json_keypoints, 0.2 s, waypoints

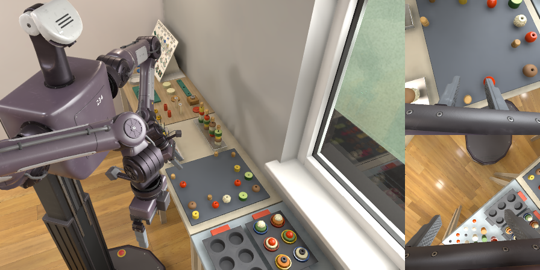R 389 -212 478, 0 0 -100, 0 100 0, 110. L 255 337 116, 47 15 -87, 29 -96 -1, 43. Base. Camera 636 -639 1166, -21 73 -65, 96 27 0
{"right": {"points": [389.3, -212.1, 598.0, 389.1, -277.2, 478.1, 389.2, -147.2, 478.0]}, "left": {"points": [198.3, 318.8, 220.1, 264.4, 306.9, 115.9, 246.0, 366.8, 116.2]}, "base": [0.0, 0.0, 0.000]}

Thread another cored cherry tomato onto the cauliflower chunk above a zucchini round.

{"right": {"points": [389.3, -212.7, 597.8, 389.2, -277.7, 477.8, 389.3, -147.7, 477.8]}, "left": {"points": [214.0, 295.6, 191.4, 279.2, 277.1, 87.5, 266.1, 338.5, 87.3]}, "base": [0.0, -0.2, 0.000]}
